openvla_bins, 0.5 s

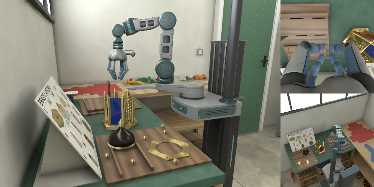R -134 -101 1185, -2 99 16, -41 13 -90, 25, tips 0 -22 157, 22 0 157, 0 22 157, -23 0 158. Base. Camera 394, -1 -97 -24

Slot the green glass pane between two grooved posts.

93 118 213 123 127 124 41 128 128 128 128 128 128 128 128 128 128 128 128 128 128 128
